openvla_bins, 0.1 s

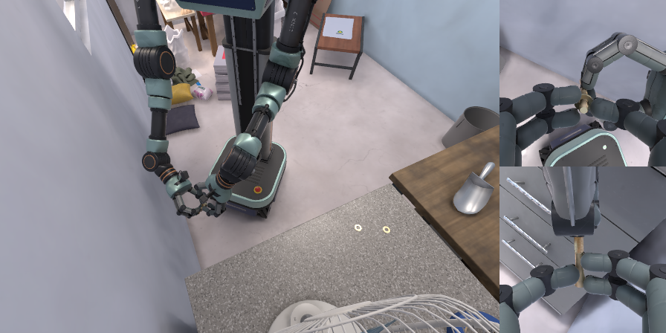R -165 153 772, 67 73 -13, -52 34 -78, 2, tips 0 -12 129, 12 7 130, -12 8 130. L -147 128 751, -51 58 63, -67 -73 13, 8, tips 0 15 130, 12 -9 131, -12 -9 131. Camera 1455, -4 -55 -84

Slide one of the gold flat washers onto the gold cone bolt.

128 128 128 128 128 128 0 128 128 128 128 128 128 128 128 128 127 129 129 128 128 128 0 128 128 128 128 128 128 128 128 128
